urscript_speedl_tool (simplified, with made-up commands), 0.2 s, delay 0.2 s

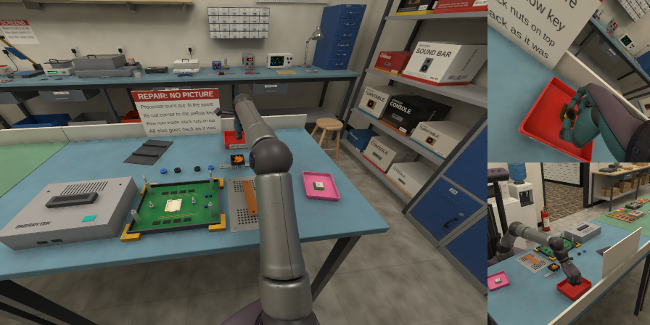R -27 448 801, 0 100 0, -9 0 100, 12, tips 18 28 107, 17 65 108, 6 45 63, -10 42 56, -22 42 51. Base. Head -24 37. Camera 1341, 0 61 80, 100 0 0

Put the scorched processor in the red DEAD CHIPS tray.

speedl(in_tool([0.002, -0.002, 0.022, 0.00, 0.00, 0.00]), a=5)
rq_move(255)
set_thumb([0.000, 0.000, 0.000])
set_index([0.000, 0.000, 0.000])
set_middle([0.000, 0.000, 0.000])
set_ring([0.000, 0.000, 0.000])
set_little([0.000, 0.000, 0.000])
set_base([0.000, 0.000, 0.00])
set_head([0.00, 0.00])
